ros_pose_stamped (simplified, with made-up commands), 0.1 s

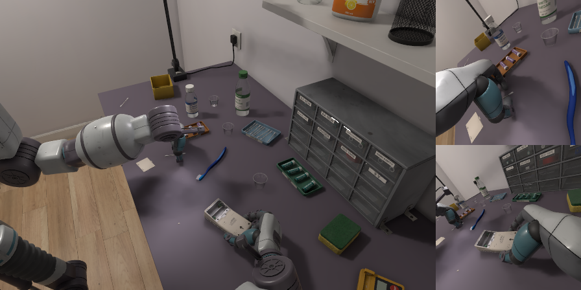R 585 -72 18, -39 68 -62, 87 50 0, 37, tips 22 19 153, 22 96 155, 9 56 78. L 499 289 -2, 0 -1 -100, -16 -99 1, 10, tips 24 -37 133, 26 -80 134, 9 -54 93. Camera 412 -498 703, 21 73 -65, 95 -31 -3
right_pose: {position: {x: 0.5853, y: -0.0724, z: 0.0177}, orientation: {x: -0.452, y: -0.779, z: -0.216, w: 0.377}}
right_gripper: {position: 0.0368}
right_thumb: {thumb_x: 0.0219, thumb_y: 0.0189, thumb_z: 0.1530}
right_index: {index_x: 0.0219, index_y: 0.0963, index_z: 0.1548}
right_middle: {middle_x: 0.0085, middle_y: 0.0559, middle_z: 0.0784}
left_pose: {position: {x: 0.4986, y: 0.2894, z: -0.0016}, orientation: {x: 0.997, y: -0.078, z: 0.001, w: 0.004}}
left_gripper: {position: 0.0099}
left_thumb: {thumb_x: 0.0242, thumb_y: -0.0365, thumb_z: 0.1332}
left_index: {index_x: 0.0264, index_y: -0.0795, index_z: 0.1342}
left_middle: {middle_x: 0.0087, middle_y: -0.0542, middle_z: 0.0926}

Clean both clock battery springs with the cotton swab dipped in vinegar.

right_pose: {position: {x: 0.5855, y: -0.0723, z: 0.0173}, orientation: {x: -0.452, y: -0.779, z: -0.216, w: 0.378}}
right_gripper: {position: 0.0218}
right_thumb: {thumb_x: 0.0247, thumb_y: 0.0526, thumb_z: 0.1452}
right_index: {index_x: 0.0266, index_y: 0.0615, index_z: 0.1459}
right_middle: {middle_x: 0.0085, middle_y: 0.0560, middle_z: 0.0784}
left_pose: {position: {x: 0.4977, y: 0.2887, z: -0.0062}, orientation: {x: 0.997, y: -0.079, z: 0.000, w: 0.005}}
left_gripper: {position: 0.0103}
left_thumb: {thumb_x: 0.0242, thumb_y: -0.0369, thumb_z: 0.1326}
left_index: {index_x: 0.0255, index_y: -0.0796, index_z: 0.1354}
left_middle: {middle_x: 0.0087, middle_y: -0.0542, middle_z: 0.0927}
